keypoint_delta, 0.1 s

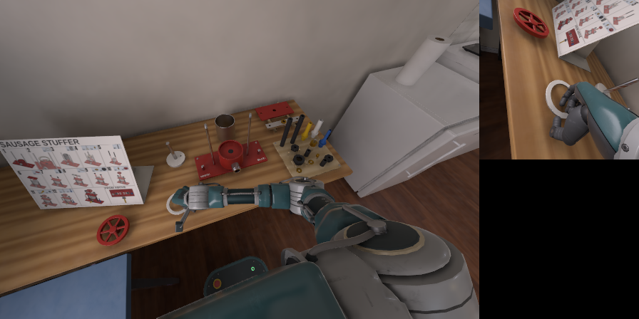R -221 709 239, 1 100 2, -90 0 43, 13, tips 17 27 106, 18 66 107, 6 44 74, -10 40 66, -21 39 60. Base. Camera 700, 0 83 56, 100 0 0

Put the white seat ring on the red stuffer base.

R500504500496501501504501498t500500500i500501500m500500500r500500500l500500499 B500500500
